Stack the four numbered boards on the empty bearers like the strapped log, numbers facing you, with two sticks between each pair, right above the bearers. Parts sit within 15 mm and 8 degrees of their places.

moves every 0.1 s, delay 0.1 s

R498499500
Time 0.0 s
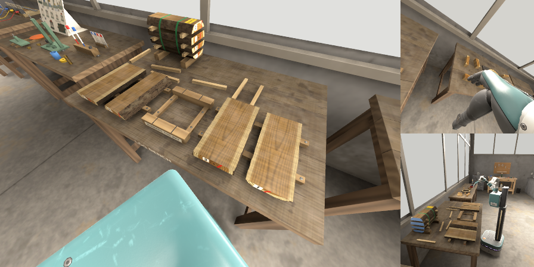C555 R639538254500600501575500566096t515488623i521606624m504606625r487607622l472604602e613538171 E550555

R498498500
R499493500e500495499
R499487501e500488499
R498482501e499483498
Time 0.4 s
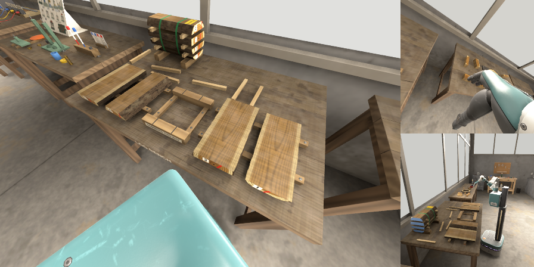C555 R639538254499600501575500566096t515488623i521606624m504606625r487607622l472604602e613539171 E550555

R498478500e500482501
R498475500e501481502
R498476500e500479500
R498479500e499480498
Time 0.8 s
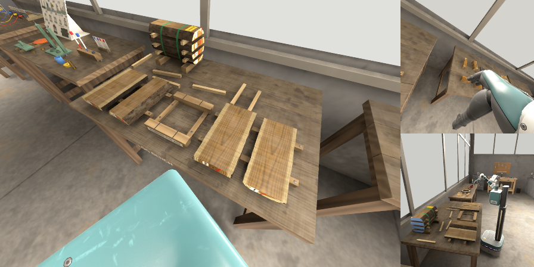C555 R639536254499600501575500566096t515488623i521606624m504606625r487607622l472604602e613539172 E550555

R499483500e500484498
R499481500e500482499
R498480500e500480498
R498477500e500479499
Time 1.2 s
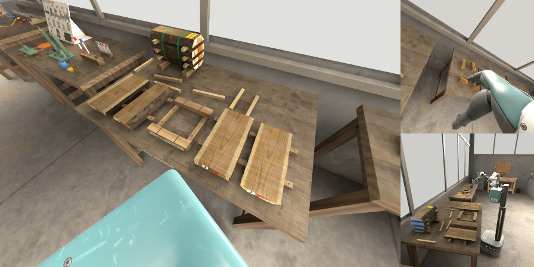C555 R639536254499600501575500566096t515488623i521606624m504606625r487607622l472604602e613539172 E550555

R498477500e500479499
R498478500e499479498
R498481500e499482498
R499482500e500484499
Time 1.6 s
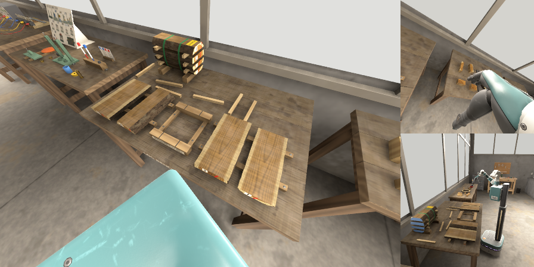C555 R639536254500600501575500566096t515488623i521606624m504606625r487607622l472604602e613538171 E550555

R499480501e500482499
R498480501e500481499
R497479500e500481499
R498479500e500480498
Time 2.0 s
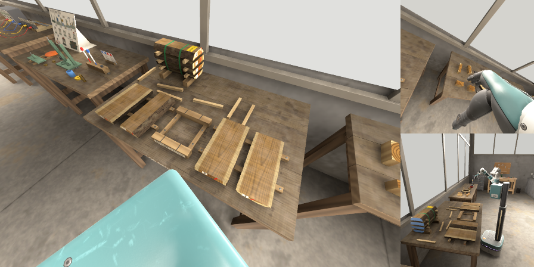C555 R639536254499600501575500566096t515488623i521606624m504606625r487607622l472604602e613538172 E550555

R498481500e499480497
R498486500e499484496
R498492500e499491496
hold
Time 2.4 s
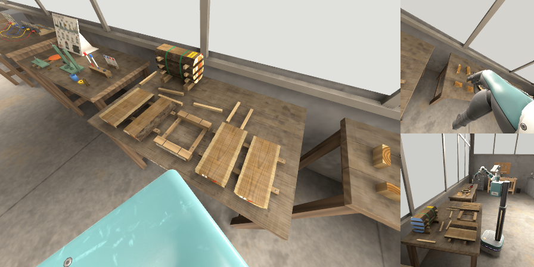C555 R639538254499600501575500566096t515488623i521606624m504606625r487607622l472604602e613539171 E550555

hold
hold
hold
hold
B495504507
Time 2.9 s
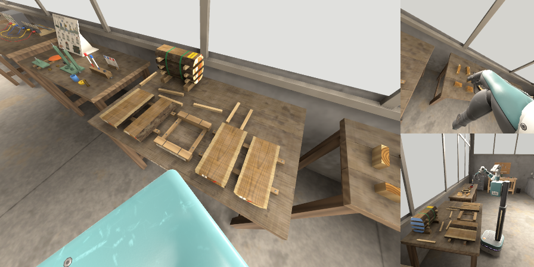C555 R639538254499600501575500566096t515488623i521606624m504606625r487607622l472604602e612538171 E550555

B485512520
B473521535
B463528547
B456533556
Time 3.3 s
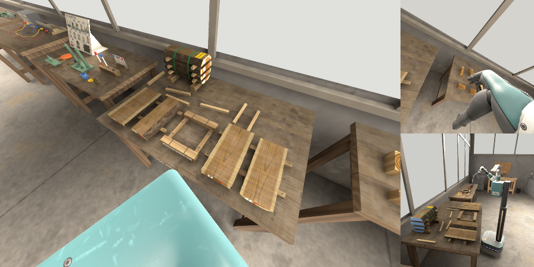C555 R637539254499600501575500566096t515488623i521606624m504606625r487607622l472604602e610538171 E550555

B452536561
B452536561
B455533558
R501500499 B460529552
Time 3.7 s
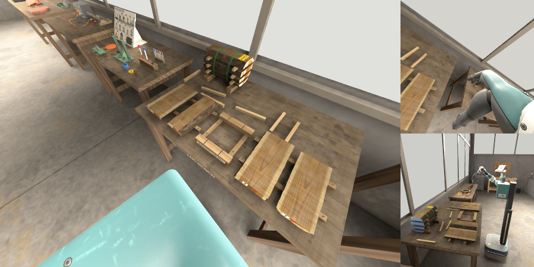C555 R638538254500600501575500566096t515488623i521606624m504606625r487607622l472604602e613538170 E550555

B468523542
B478516528
B490508513
hold
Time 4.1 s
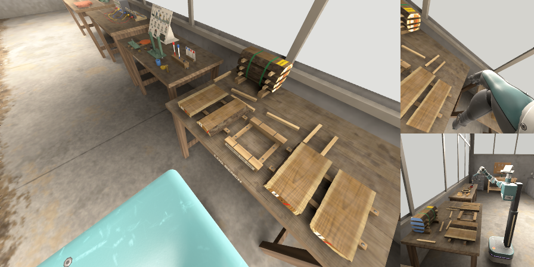C555 R639538254500600501575500566096t515488623i521606624m504606625r487607622l472604602e614538170 E550555

hold
hold
hold
hold
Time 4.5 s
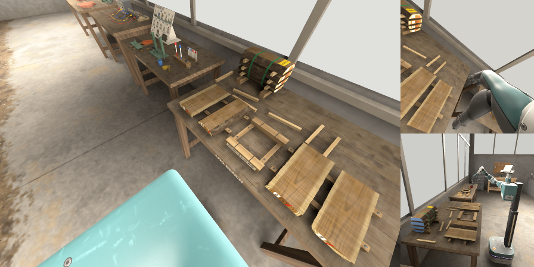C555 R639539254499600501575500566096t515488623i521606624m504606625r487607622l472604602e612538171 E550555

hold
hold
hold
E496500
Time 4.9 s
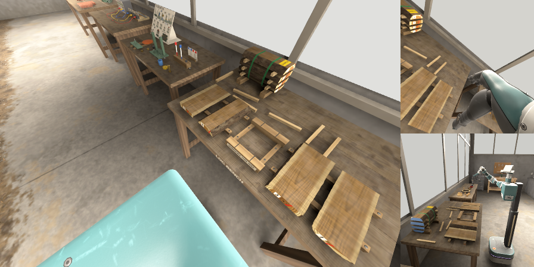C555 R638538254500600501575500566096t515488623i521606624m504606625r487607622l472604602e613538171 E550555

E480499
R497499500 E451496
E418494
E388492
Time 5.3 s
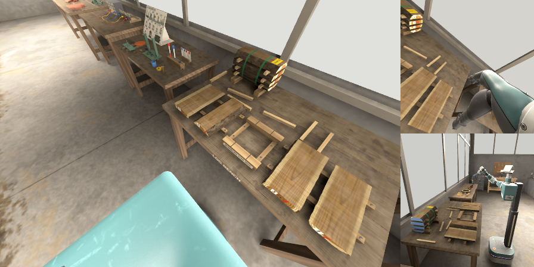C555 R636538264499600501570500572096t515488623i521606624m504606625r487607622l472604602e616538179 E546555

E366490
E356489
E358489
E373491
